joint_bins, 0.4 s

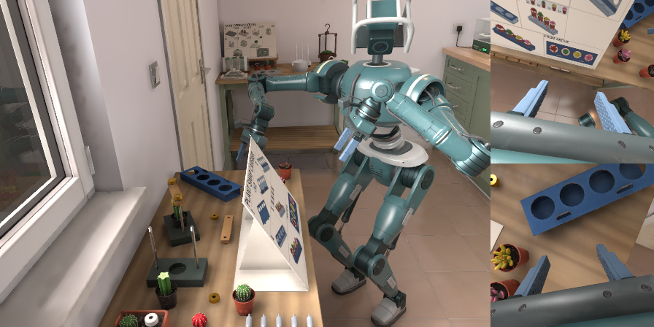R joints 86 52 -95 115 57 -74 -110, 503 -208 847, 47 -4 -88, -1 -100 4, 75. L joints 62 59 -33 127 -96 97 23, 420 215 1005, 41 -29 -86, -58 -82 0, 75. Torso joints 306. Base. Camera 1224 983 1475, -47 -78 -41, -84 54 -6

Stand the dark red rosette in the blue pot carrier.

129 104 134 174 132 64 240 174 129 127 128 128 128 129 130 174 127 128 128 128
